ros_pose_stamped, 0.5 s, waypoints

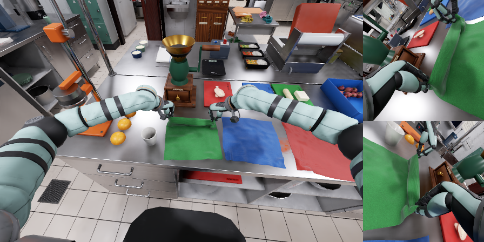R 550 -96 926, 0 0 -100, 54 84 0, 0, tips 12 30 105, 20 40 105, 4 42 107. L 549 114 925, -1 0 -100, -87 50 1, 0, tips 12 -39 104, 23 -42 105, 3 -35 104. Base. Head 6 46. Camera 111 8 1424, 64 7 -77, 10 -100 -1
right_pose: {position: {x: 0.5505, y: -0.0957, z: 0.9263}, orientation: {x: -0.279, y: -0.960, z: -0.002, w: 0.003}}
right_gripper: {position: 0.0000}
right_thumb: {thumb_x: 0.0124, thumb_y: 0.0302, thumb_z: 0.1054}
right_index: {index_x: 0.0197, index_y: 0.0401, index_z: 0.1049}
right_middle: {middle_x: 0.0042, middle_y: 0.0425, middle_z: 0.1070}
left_pose: {position: {x: 0.5494, y: 0.1140, z: 0.9247}, orientation: {x: 0.501, y: -0.865, z: -0.001, w: 0.003}}
left_gripper: {position: 0.0000}
left_thumb: {thumb_x: 0.0123, thumb_y: -0.0391, thumb_z: 0.1040}
left_index: {index_x: 0.0227, index_y: -0.0419, index_z: 0.1055}
left_middle: {middle_x: 0.0032, middle_y: -0.0351, middle_z: 0.1040}
base: {forward: 0.0000, left: 0.0000, turn_left: 0.000}
head: {pan: 0.098, tilt: 0.799}

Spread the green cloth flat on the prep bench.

right_pose: {position: {x: 0.5954, y: -0.0953, z: 0.8897}, orientation: {x: -0.275, y: -0.962, z: -0.001, w: 0.003}}
right_thumb: {thumb_x: 0.0143, thumb_y: 0.0506, thumb_z: 0.0973}
right_index: {index_x: 0.0160, index_y: 0.0296, index_z: 0.1002}
right_middle: {middle_x: 0.0042, middle_y: 0.0330, middle_z: 0.1025}
left_pose: {position: {x: 0.5941, y: 0.1138, z: 0.8895}, orientation: {x: 0.487, y: -0.873, z: -0.001, w: -0.001}}
left_thumb: {thumb_x: 0.0149, thumb_y: -0.0541, thumb_z: 0.0973}
left_index: {index_x: 0.0162, index_y: -0.0324, index_z: 0.1013}
left_middle: {middle_x: 0.0040, middle_y: -0.0321, middle_z: 0.1023}
base: {forward: 0.0000, left: 0.0004, turn_left: 0.000}
head: {pan: 0.116, tilt: 0.794}
